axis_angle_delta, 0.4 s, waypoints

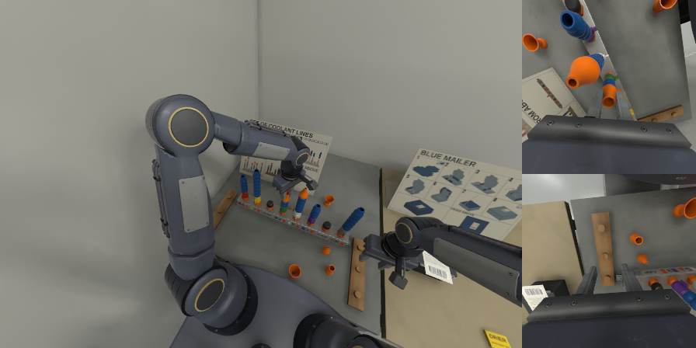R 320 -225 151, 0 0 -100, 0 100 0, 45. L 431 96 183, 0 0 -100, -87 50 0, 22. Base. Camera 42 31 742, 60 27 -75, 40 -92 0

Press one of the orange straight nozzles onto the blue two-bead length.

right position: 0.1 0.0 0.1; rotation: -0.50 -0.15 0.85 0.2
left position: 0.0 0.0 -0.6; rotation: 0.84 0.53 -0.10 0.4; gripper: 4.2
base: 0.1 0.0 0.0
